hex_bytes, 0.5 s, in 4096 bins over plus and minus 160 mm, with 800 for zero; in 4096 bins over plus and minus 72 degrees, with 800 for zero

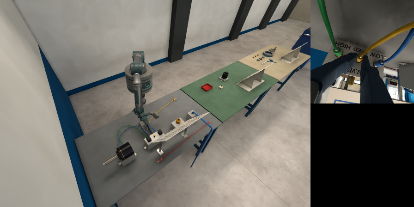R -19 1136 704, 48 63 -61, 79 0 61, 15. Base. Camera 1196, 1 72 70, 100 -2 0

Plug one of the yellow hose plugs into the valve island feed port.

78A7F4871800800800FE9800800800
